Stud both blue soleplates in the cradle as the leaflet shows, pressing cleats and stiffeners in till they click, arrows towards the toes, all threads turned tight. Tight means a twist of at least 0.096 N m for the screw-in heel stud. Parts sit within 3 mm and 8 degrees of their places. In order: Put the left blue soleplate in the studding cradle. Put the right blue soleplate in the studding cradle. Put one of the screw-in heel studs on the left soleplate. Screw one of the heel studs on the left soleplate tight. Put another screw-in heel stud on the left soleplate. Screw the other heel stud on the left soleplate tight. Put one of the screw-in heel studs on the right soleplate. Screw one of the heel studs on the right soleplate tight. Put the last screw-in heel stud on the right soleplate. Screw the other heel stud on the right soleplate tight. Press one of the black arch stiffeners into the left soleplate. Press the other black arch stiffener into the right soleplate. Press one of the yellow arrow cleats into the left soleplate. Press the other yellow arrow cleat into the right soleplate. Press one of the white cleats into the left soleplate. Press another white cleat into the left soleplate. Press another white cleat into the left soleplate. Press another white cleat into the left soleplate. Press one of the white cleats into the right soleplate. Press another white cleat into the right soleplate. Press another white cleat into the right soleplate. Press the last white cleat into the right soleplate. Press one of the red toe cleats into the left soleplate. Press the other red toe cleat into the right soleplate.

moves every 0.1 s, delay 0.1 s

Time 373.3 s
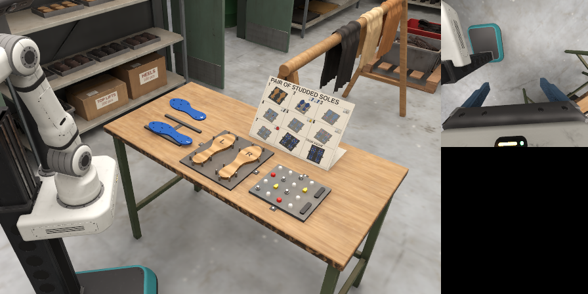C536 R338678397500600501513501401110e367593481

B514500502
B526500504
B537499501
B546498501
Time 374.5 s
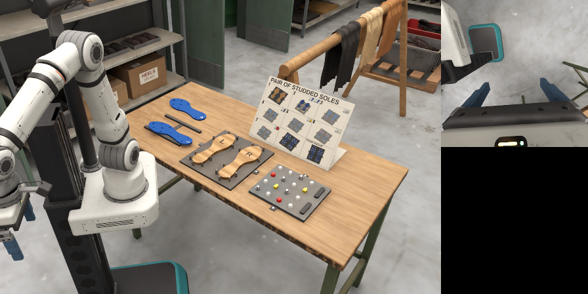C536 R381678402500600501516501401110e408593488

hold
hold
R501500501500500500460 B500500500
R495502507500500500460
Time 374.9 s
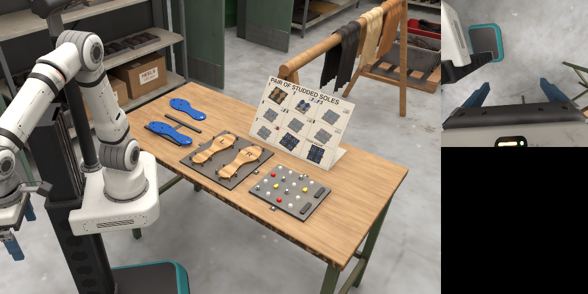C536 R381678402500600501516501401110e408593488

R490504515500499500460
R484505526500497500464
R478507535500493500500
R471510545501489501500
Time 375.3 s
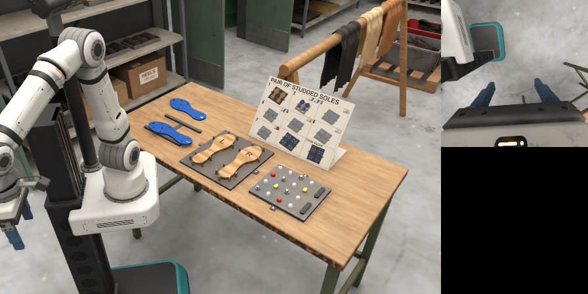C536 R375680412500600501520501402077e408592494

R466512553501486501500
R463513558501485501500
R462514559501485501500
R461514559501485501500
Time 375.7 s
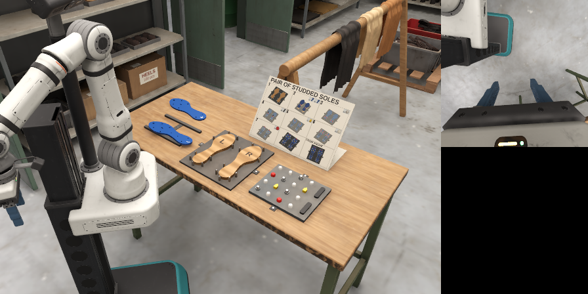C536 R363684431500600501537501407068e411591502

R461514559502485501500
R464512556502487502500
R476508537502491502500
R490503516
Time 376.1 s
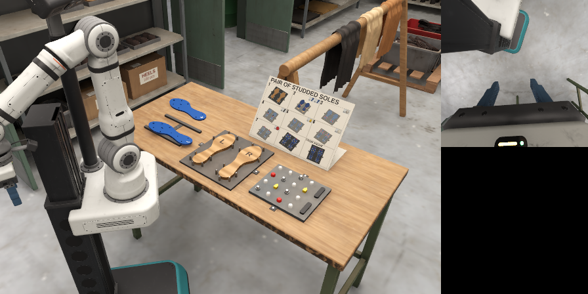C536 R348690455498600502554503416068e414591508

hold
hold
hold
R506501493
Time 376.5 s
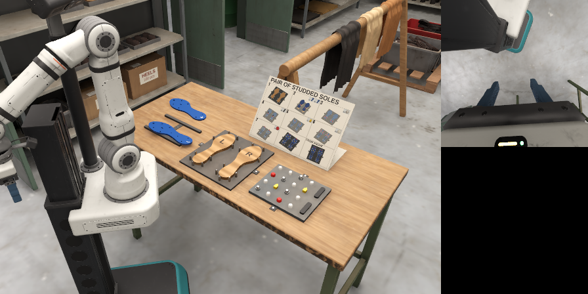C536 R348690456498600503555504417068e415591508

R512503486
R521505477500498500500
R529506471500495500500
R540507465500492500500
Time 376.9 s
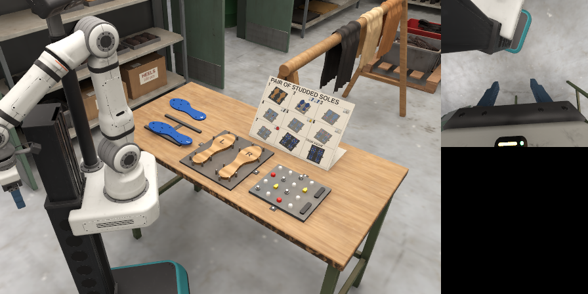C536 R354691449498600503557504418068e414591507

R550509461500490500500
R558510462500490500500
R562511466500490500500
R565511471500489499500
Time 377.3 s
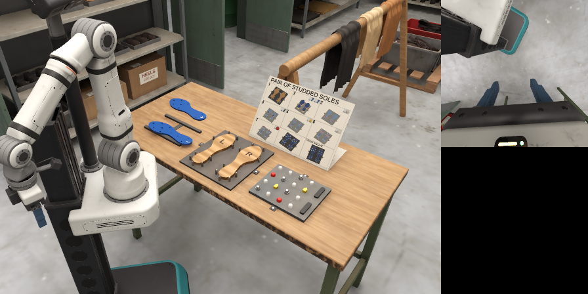C536 R377696432496600504568506427068e413591505

R567510476500489499500
R569510483500489499500
R571510489499490499500
R571511497499490499500
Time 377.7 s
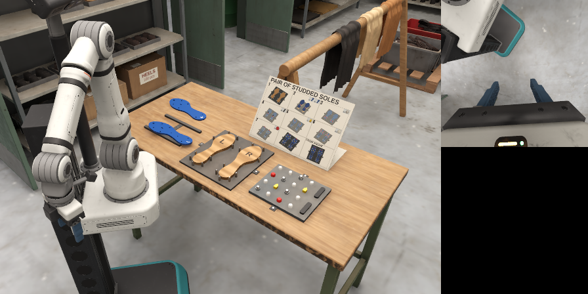C536 R404700424495600503578506438068e413591501

R571511503500490499500
R570511510500489499500
R570510514500489499500
R569510519501489499500
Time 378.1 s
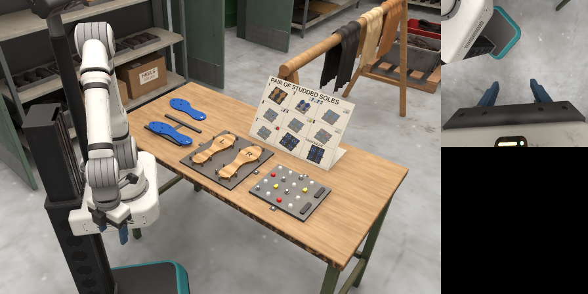C536 R431704427493600502586507450068e416592499

R568511523501490499500
R565511528501490499500
R563511535500490499500
R560511539500489499500
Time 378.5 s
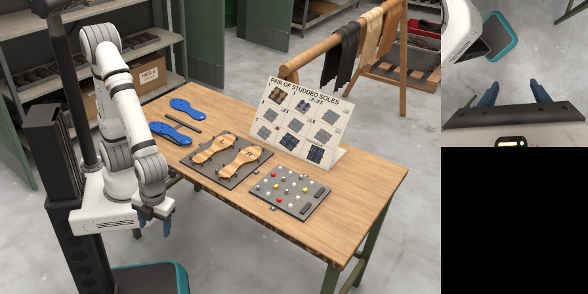C536 R458708437493600502593508463068e421592497

R559511541501489499500
R557510543501490500500
R555510546501490500500
R546510553501490499500
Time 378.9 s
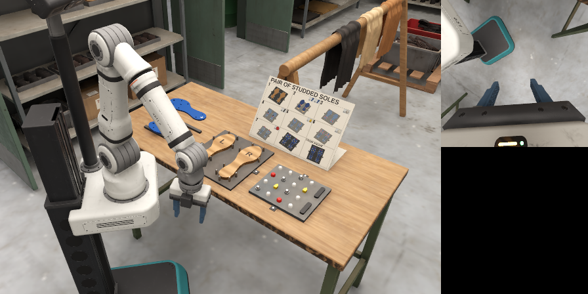C536 R481713454491600501597509477068e429593496

R535510560501489499500
R524509566501489499500
R517509569501489500500
R513509570501490500500
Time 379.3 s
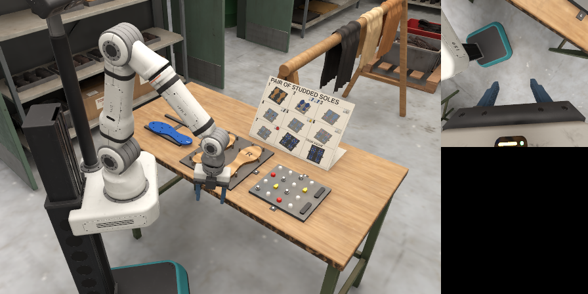C536 R492716478491600499599509492068e433593500

R511509571501490500500
R506509571501490500500
R501509572502489500500
R496508571502489500500
